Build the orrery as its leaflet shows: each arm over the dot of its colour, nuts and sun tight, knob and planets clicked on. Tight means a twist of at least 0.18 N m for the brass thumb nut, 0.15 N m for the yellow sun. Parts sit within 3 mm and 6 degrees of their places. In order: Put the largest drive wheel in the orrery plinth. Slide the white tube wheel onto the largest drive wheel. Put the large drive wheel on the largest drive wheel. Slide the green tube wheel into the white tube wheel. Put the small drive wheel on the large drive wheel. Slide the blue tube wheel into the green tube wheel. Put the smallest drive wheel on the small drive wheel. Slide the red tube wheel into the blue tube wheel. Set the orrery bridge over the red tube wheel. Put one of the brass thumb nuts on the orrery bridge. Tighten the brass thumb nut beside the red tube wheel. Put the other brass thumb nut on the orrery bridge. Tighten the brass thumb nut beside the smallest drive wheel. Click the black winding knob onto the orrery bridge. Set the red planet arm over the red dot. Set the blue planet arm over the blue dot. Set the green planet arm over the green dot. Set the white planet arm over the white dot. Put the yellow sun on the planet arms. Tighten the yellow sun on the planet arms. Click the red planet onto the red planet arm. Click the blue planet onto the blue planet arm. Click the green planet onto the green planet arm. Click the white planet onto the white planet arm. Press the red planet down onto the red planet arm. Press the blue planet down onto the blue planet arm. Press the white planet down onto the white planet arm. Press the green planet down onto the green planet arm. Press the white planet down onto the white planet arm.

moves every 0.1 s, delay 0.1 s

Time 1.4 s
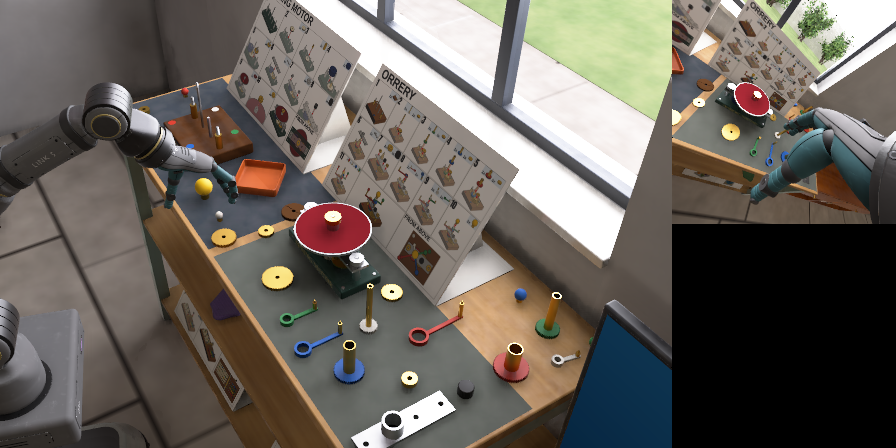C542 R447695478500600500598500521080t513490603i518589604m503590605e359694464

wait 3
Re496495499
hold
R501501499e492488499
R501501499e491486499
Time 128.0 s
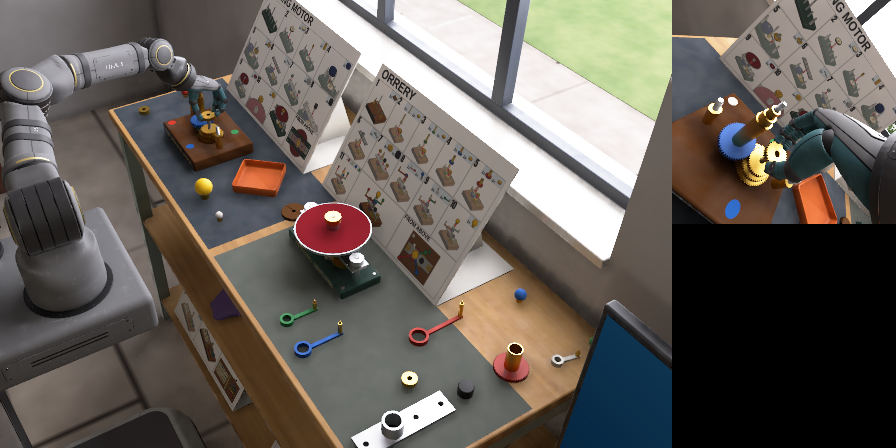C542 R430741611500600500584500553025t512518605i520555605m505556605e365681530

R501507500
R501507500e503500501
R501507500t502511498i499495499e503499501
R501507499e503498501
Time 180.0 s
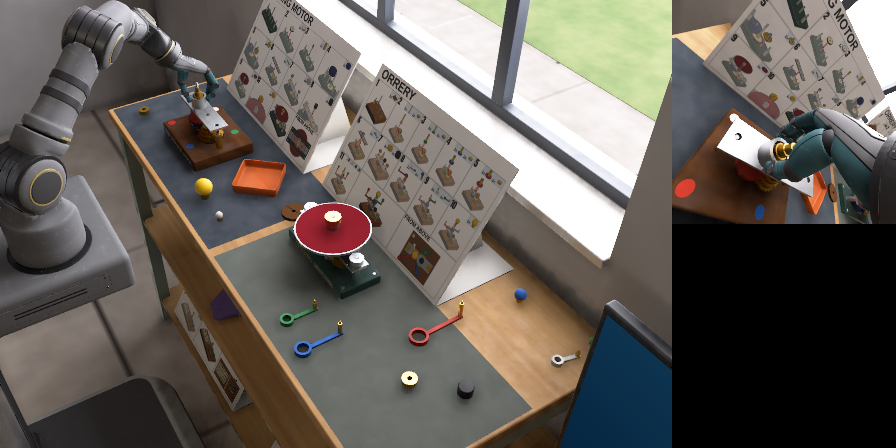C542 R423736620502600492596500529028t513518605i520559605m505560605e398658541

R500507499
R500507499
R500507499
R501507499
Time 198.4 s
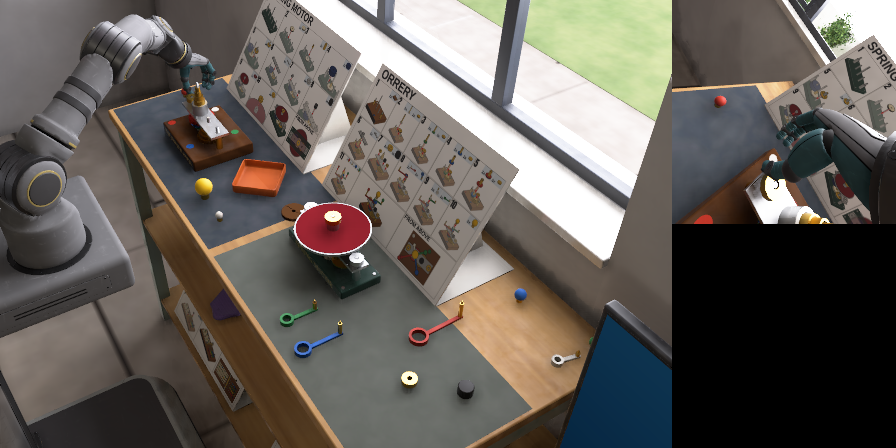C542 R421742639500600500565500576033t516518604i520564605m505564605e404667544

R511500482t495499500
R504500480t494496501
R496501481t495493501
R489501484t496491501
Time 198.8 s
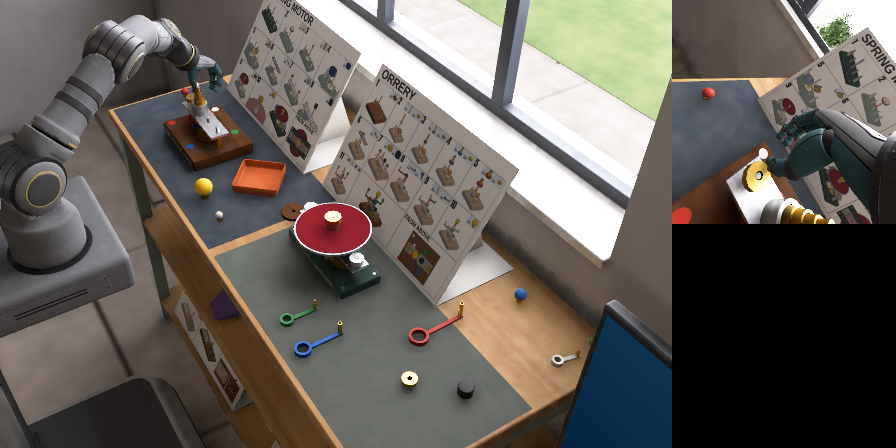C542 R425742636500600500565500576028t514523603i520564605m505564605e405665541

R484501490t499490501
R481500496t501490501
R482500503t503491501
R485500509t505494501
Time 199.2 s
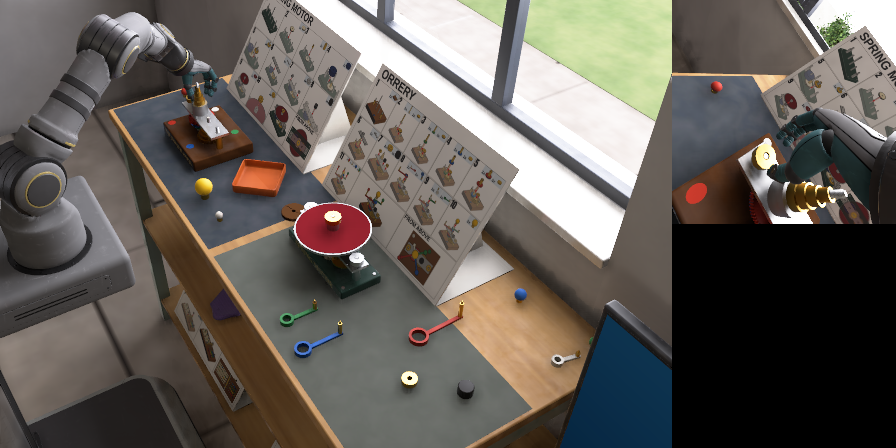C542 R421743632500600500565500576036t508516604i520564605m505564605e404661540

R490500514t506497500
R497500516t503501500
R504499516t502503500
R510500514t500504500
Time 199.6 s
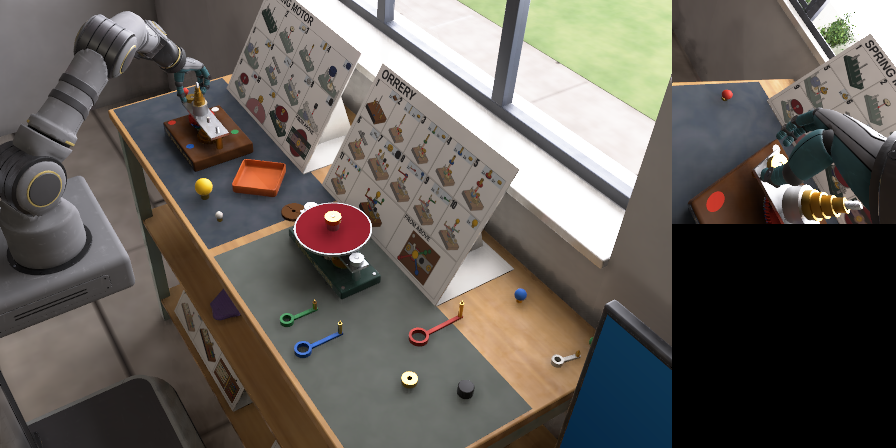C542 R417743636500600500565500576042t513510605i520564605m505564605e402663542

R516499509t500506500
R519500503t499506500
R520500495t497506499
R518500488t495506499e510496491
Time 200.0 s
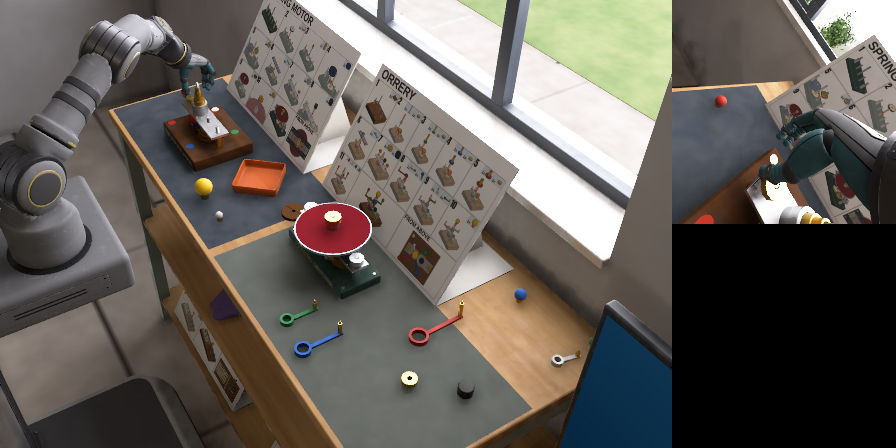C542 R420743640500600500565500576040t517511605i520564605m505564605e403667544

R513500482t491504499e509491488
R505500478t490499500
R496501480t491495500
R488501484t495492501
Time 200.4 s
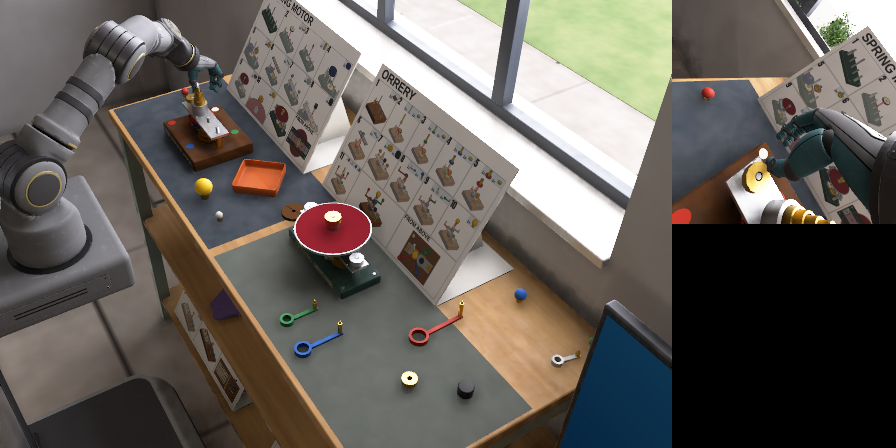C542 R425743636500600500565500576029t513523603i520564605m505564605e406665541

R484501490t498491501
R483499497t501492501
R484499504t503494501
R486499509t504496501
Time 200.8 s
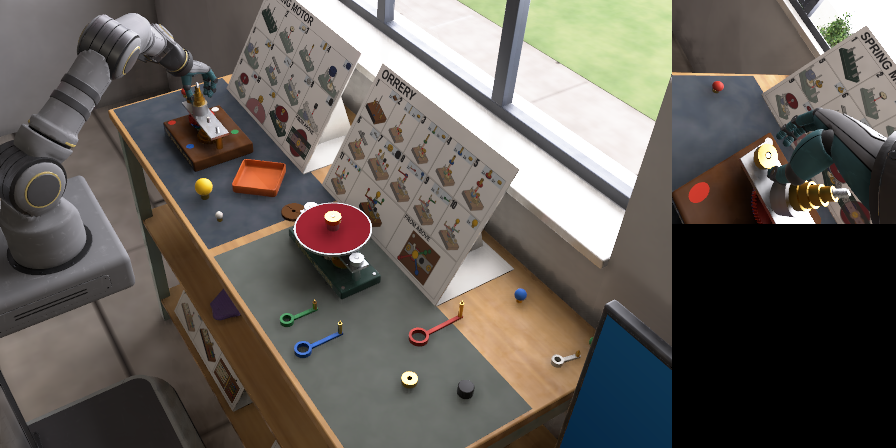C542 R421743632500600500565500576037t507514604i520564605m505564605e404661540

R491500513t505499501
R498499516t505502500
R504500516t503504500
R511500514
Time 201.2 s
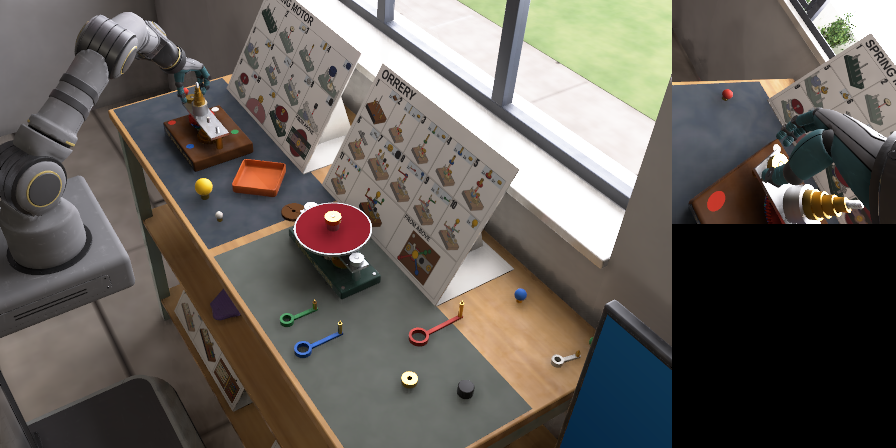C542 R417743635500600500565500576042t511510605i520564605m505564605e403663542

R516500509t500505499
R520499503t499506499
R521499495t498506499
R518499488t495505499
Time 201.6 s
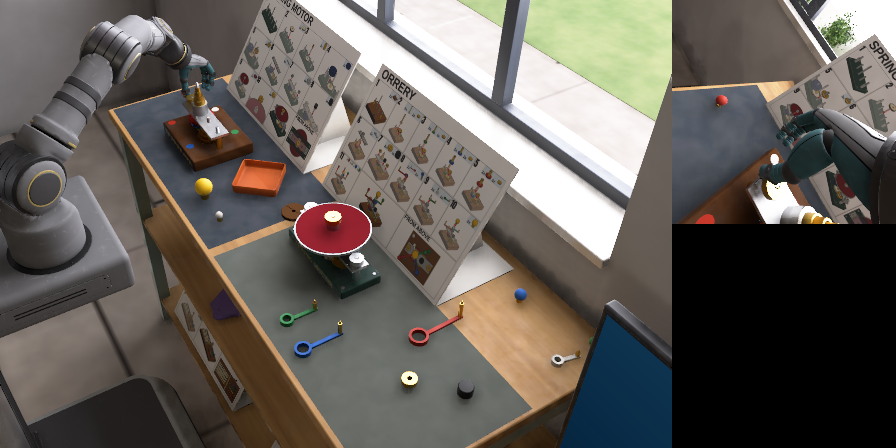C542 R420743639500600500565500576040t516511605i520564605m505564605e403667544

R513500482t493503500
R505501479t491498500
R496501480t492494501
R489501483t494491501
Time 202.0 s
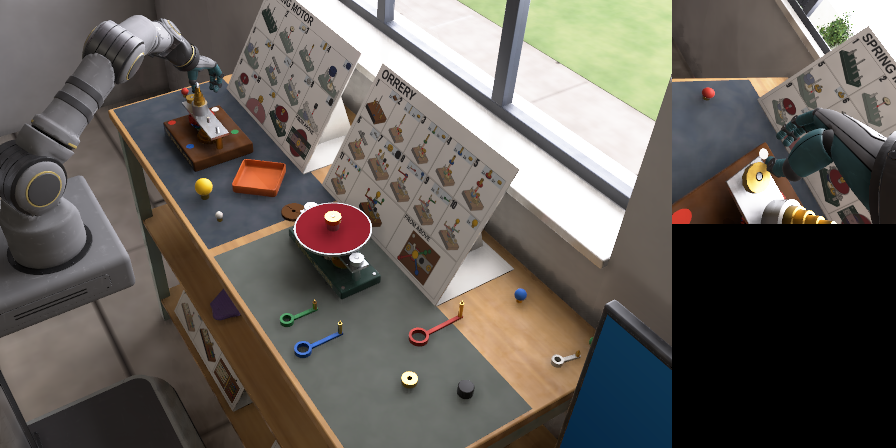C542 R425743636500600500565500576028t514523603i520564605m505564605e405665542

R484501490t497490501
R482501496t501490501e496495500
R485500501t503493501e497499502
Rt505496501
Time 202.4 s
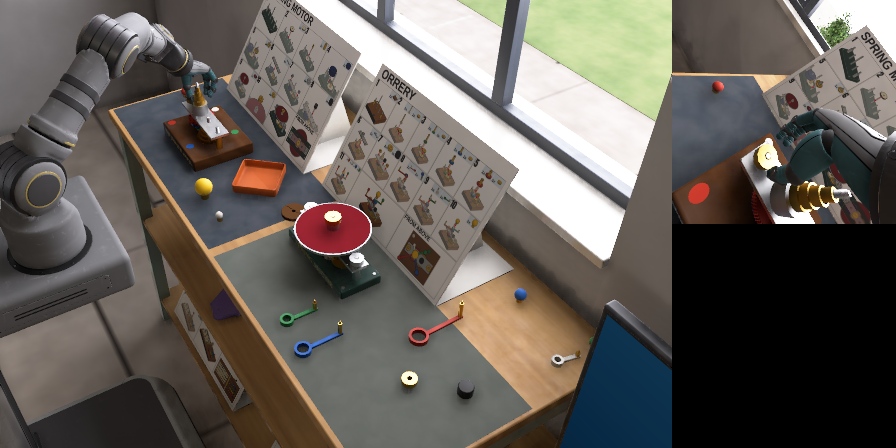C542 R421743632500600500565500576037t507514604i520564605m505564605e404661540

Rt505499501
R499499499t503503500
Rt502504500
Rt501504500
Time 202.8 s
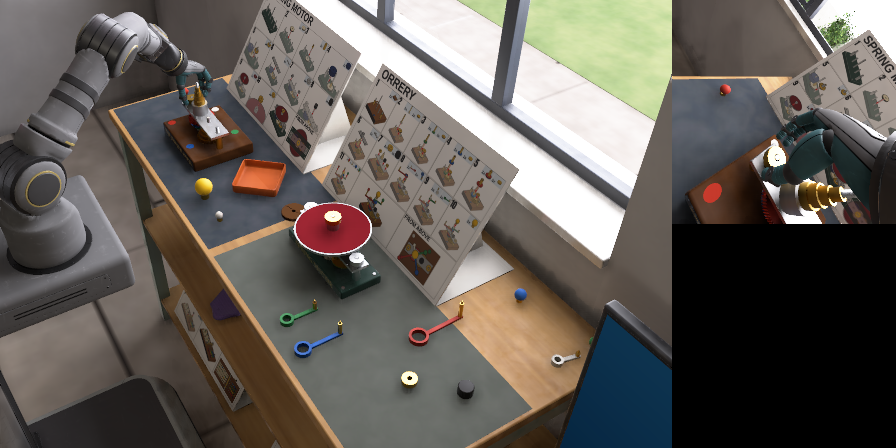C542 R418743633500600500565500576041t512510605i520564605m505564605e404661540

Rt501504500
hold
R500498500t501504499
R498498505t501504499
R496498510t501505499
R498499515
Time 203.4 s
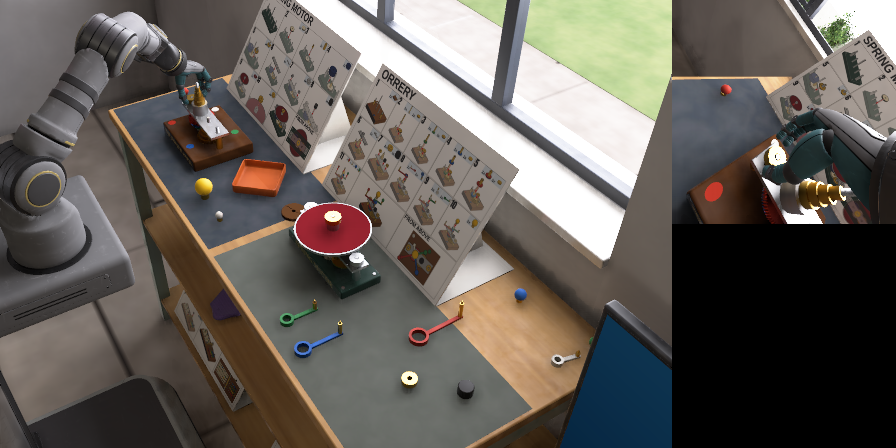C542 R418743633500600500565500576039t513513604i520564605m505564605e403661540

R501500516
R508500515t501506500
R514500512
R519500506
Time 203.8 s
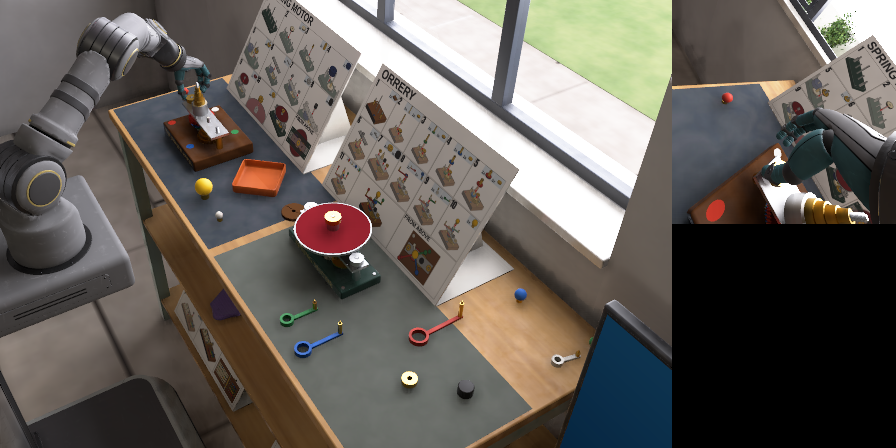C542 R417743637500600500565500576039t514513604i520564605m505564605e403665543

R521500499t498505499
R519500491t497504499
R515500485t495502499
R508501480t494498500
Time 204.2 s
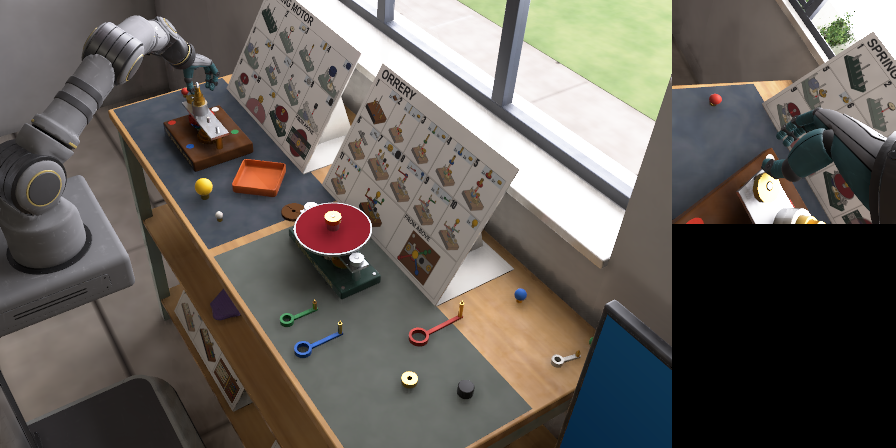C542 R423743639500600500565500576032t517520604i520564605m505564605e405667544

R500501479t493495501
R492501482t494492501
R486501487t497490501
R483500494t500490501
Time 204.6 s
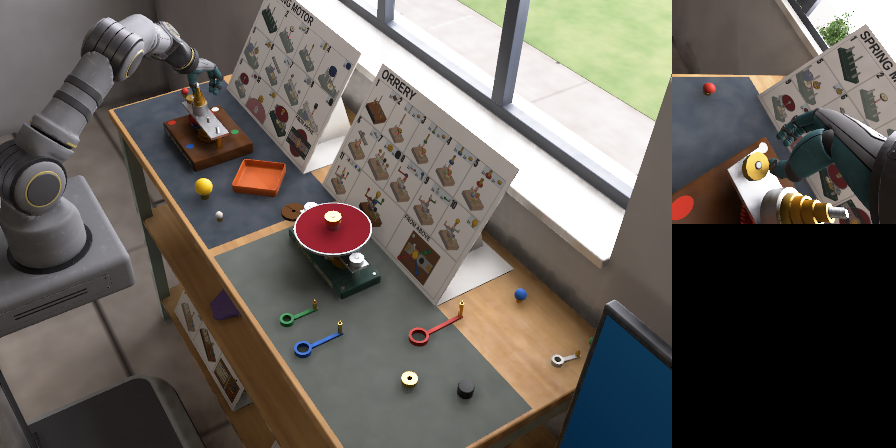C542 R424743633500600500565500576030t510522603i520564605m505564605e405663540

R483500499t502493501
R487499502t504495501
Rt504498501
Rt504501500
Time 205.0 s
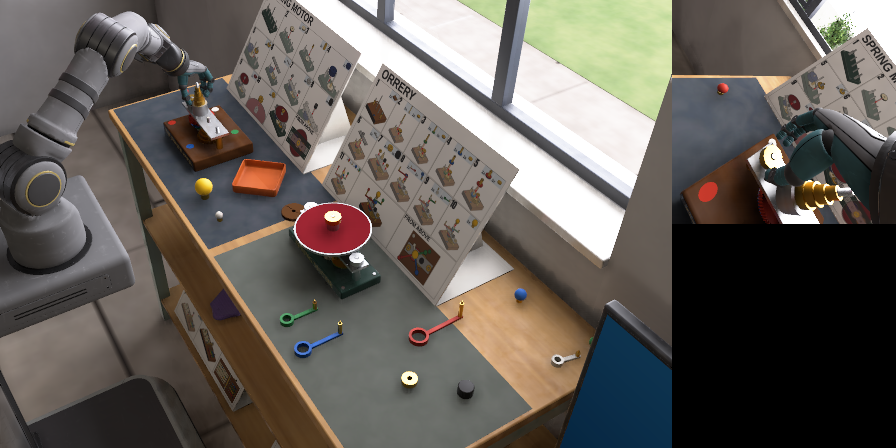C542 R419743632500600500565500576040t509511604i520564605m505564605e403661540

R500500499t502503500
Rt501503500
Rt500503500
hold
Rt501503500
R499499502
R496499507
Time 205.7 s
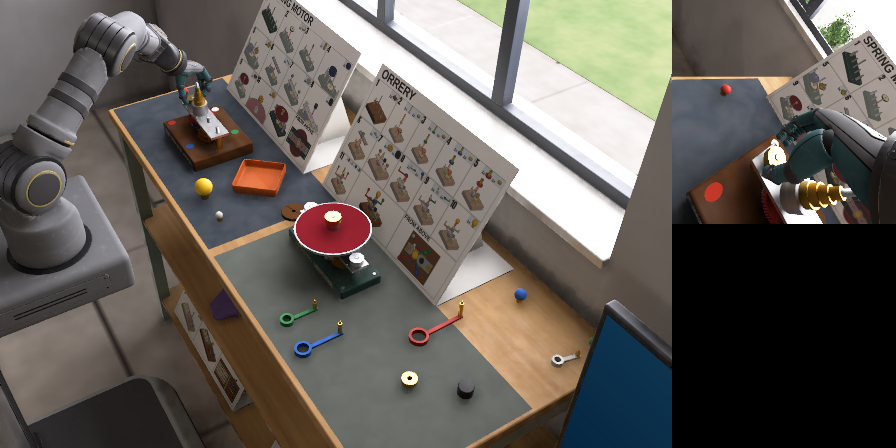C542 R418743632500600500565500576038t512513605i520564605m505564605e403661540

R496499512t501503499
R499499517
R505500518t501505499
R511500516
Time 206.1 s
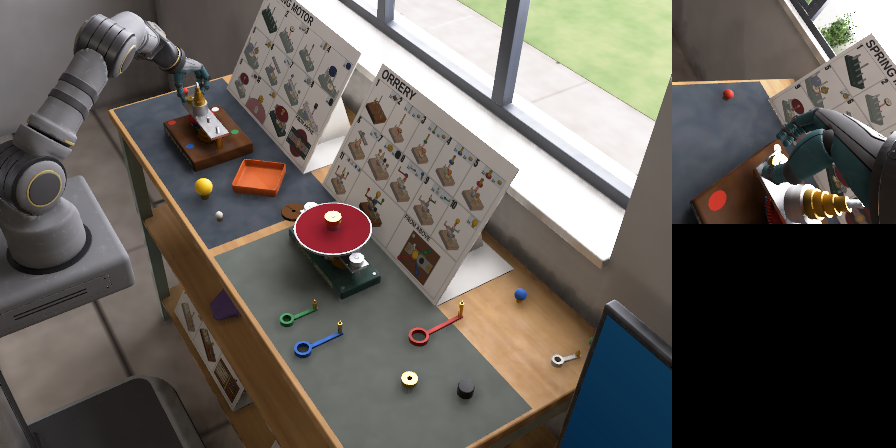C542 R417743635500600500565500576038t513513604i520564605m505564605e402663542

R517500511t499505500
R521499504t499503500e510511500
R522499495
R518500486t497501500
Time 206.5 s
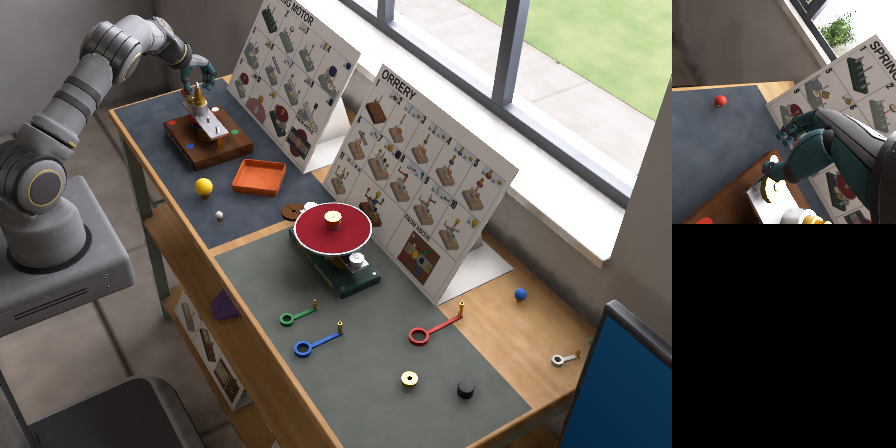C542 R421743640500600500565500576035t515517604i520564605m505564605e403667545

R511500480t496499500
R501499479t497497500
R493500480t497494501
R487500485t499494501
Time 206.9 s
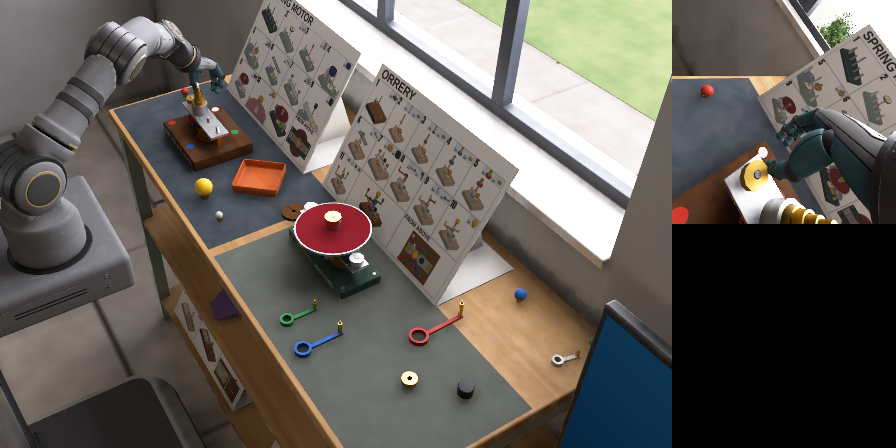C542 R425743635500600500565500576032t512520604i520564605m505564605e406665541

R483500490t501492501
R482499497t502494501
R482499504t504495500
R485499510
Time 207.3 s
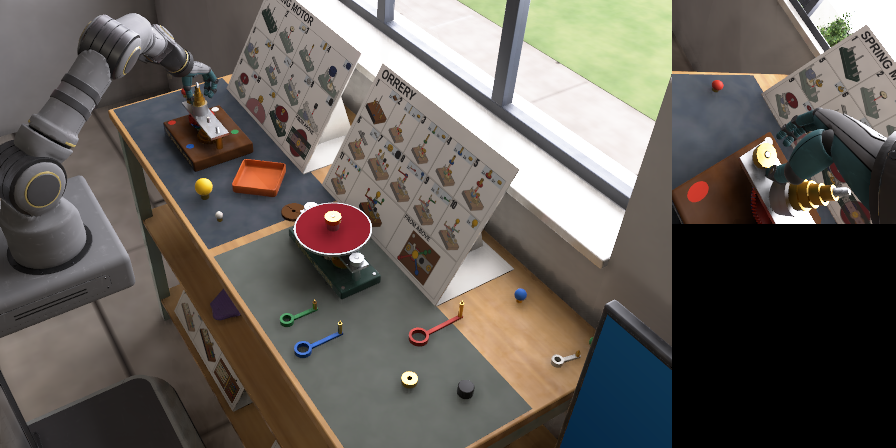C542 R421743632500600500565500576038t509514605i520564605m505564605e404661540

R490499515t504500500
R497499517t502502500
R504499517t501503500
R511500515t500503500
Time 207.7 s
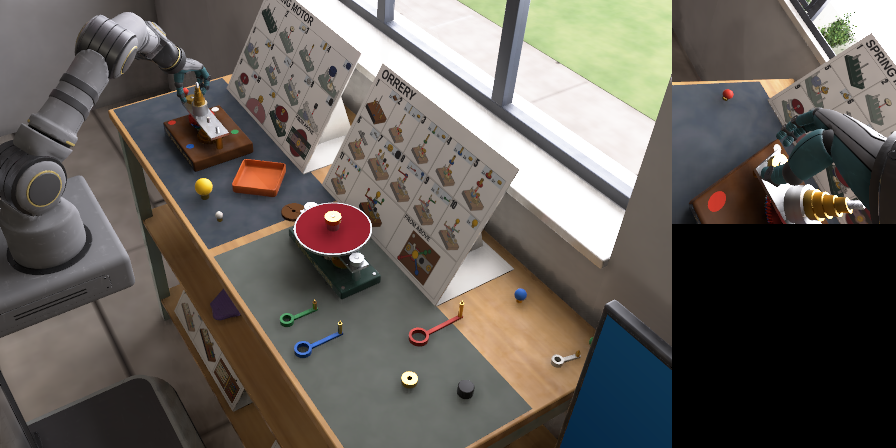C542 R417743636500600500565500576040t513511605i520564605m505564605e403663542

R517500511t499504500
R521500504
R522499495t498503500
R520499486t495503500
